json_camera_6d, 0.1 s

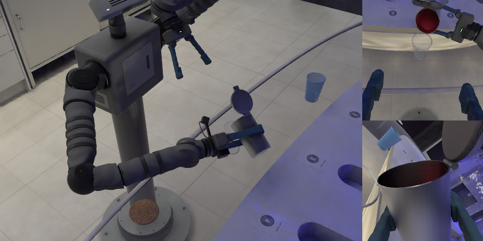R 250 51 1317, 92 -22 32, 20 -42 -88, 79. L 47 -193 1406, 44 89 13, -76 45 -47, 124. Camera 1063, -4 -75 -66
{"right": {"position": [0.250, 0.051, 1.317], "rotation": [-0.326, -0.880, 0.345, 0.202, -0.421, -0.884], "gripper": 0.079}, "left": {"position": [0.047, -0.193, 1.406], "rotation": [0.471, -0.107, -0.876, -0.764, 0.447, -0.465], "gripper": 0.124}}

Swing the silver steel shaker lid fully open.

{"right": {"position": [0.247, 0.043, 1.317], "rotation": [-0.342, -0.839, 0.423, 0.159, -0.496, -0.854], "gripper": 0.055}, "left": {"position": [0.047, -0.193, 1.406], "rotation": [0.471, -0.107, -0.876, -0.764, 0.447, -0.466], "gripper": 0.124}}
